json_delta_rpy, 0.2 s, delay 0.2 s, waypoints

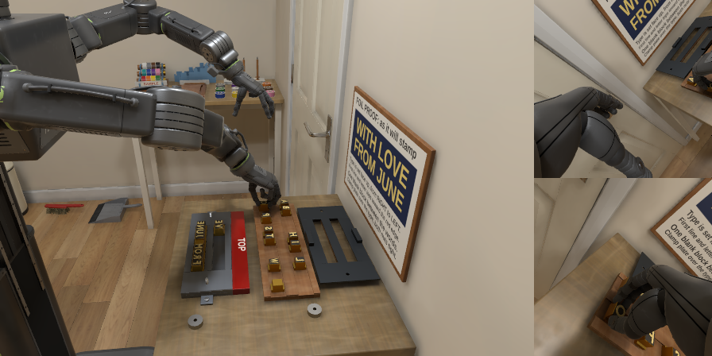R 543 74 35, 0 0 -100, 100 -1 0, 15, tips 13 25 104, 20 52 105, 5 53 105, -8 34 52, -18 34 47. L 529 264 213, 0 0 -100, -97 26 0, 81, tips 13 10 103, 18 -89 104, 3 -90 105, -11 -90 102, -24 -88 86. Base. Camera 462 -766 555, 9 88 -47, 99 -11 0

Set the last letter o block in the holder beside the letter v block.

{"right": {"position": {"x": -7.7, "y": -7.5, "z": 27.8}, "rotation": {"roll": 0.1, "pitch": -0.1, "yaw": -0.5}, "grip": 0.01, "thumb": {"thumb_x": 1.9, "thumb_y": 19.2, "thumb_z": -6.7}, "index": {"index_x": -1.3, "index_y": -9.2, "index_z": -3.1}, "middle": {"middle_x": -1.0, "middle_y": -9.1, "middle_z": -3.2}, "ring": {"ring_x": 0.1, "ring_y": -0.1, "ring_z": -3.2}, "little": {"little_x": -0.3, "little_y": -0.2, "little_z": -3.1}}, "left": {"position": {"x": 0.1, "y": -0.2, "z": 0.0}, "rotation": {"roll": 0.3, "pitch": -0.1, "yaw": 0.9}}, "base": {"forward": -0.2, "left": 0.0, "turn_left": 0.0}}
